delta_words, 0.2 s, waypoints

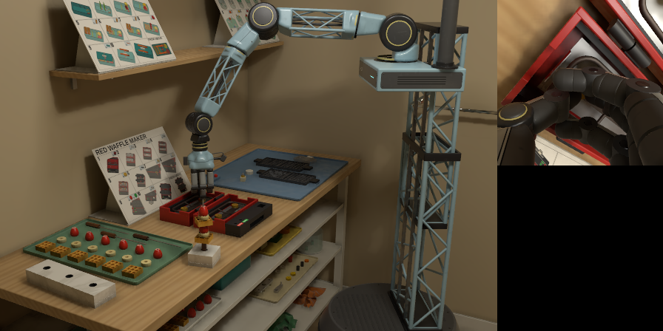R -181 769 2130, 2 100 -6, 20 -6 -98, 3, tips 0 -11 173, 30 -16 151, 0 16 177, -30 -16 152. Camera 825, 0 29 96, 100 0 0

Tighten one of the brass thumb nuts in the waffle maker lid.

R right 2 down 3 away 2 cw 33 close 3t500518490i500500501m500483493r500500500
